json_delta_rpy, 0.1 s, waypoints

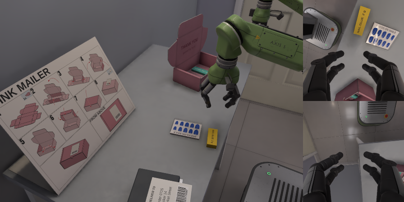R 411 -298 121, 0 0 -100, 0 100 0, 50, tips 19 -33 147, 18 33 147, -18 33 147, -18 -34 147. L 409 231 94, 4 -8 -100, 86 51 0, 47, tips 19 31 146, 18 -31 147, -18 -31 147, -18 31 146. Base. Camera 246 939 612, 41 -68 -60, -86 -52 0

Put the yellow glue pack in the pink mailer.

{"right": {"position": {"x": 0.0, "y": -0.6, "z": -0.2}, "thumb": {"thumb_x": 0.1, "thumb_y": -0.7, "thumb_z": -0.1}, "index": {"index_x": 0.0, "index_y": -0.4, "index_z": 0.1}, "middle": {"middle_x": 0.0, "middle_y": -0.4, "middle_z": 0.1}, "ring": {"ring_x": 0.0, "ring_y": 0.3, "ring_z": 0.0}}, "left": {"position": {"x": -21.2, "y": 75.7, "z": -3.1}, "rotation": {"roll": 0.9, "pitch": 0.2, "yaw": -12.6}, "thumb": {"thumb_x": 0.0, "thumb_y": 0.1, "thumb_z": 0.0}, "index": {"index_x": 0.0, "index_y": -0.3, "index_z": 0.1}, "middle": {"middle_x": 0.0, "middle_y": -0.8, "middle_z": -0.1}, "ring": {"ring_x": 0.0, "ring_y": 0.8, "ring_z": 0.0}}, "base": {"forward": 0.4, "left": 0.1, "turn_left": 0.0}}
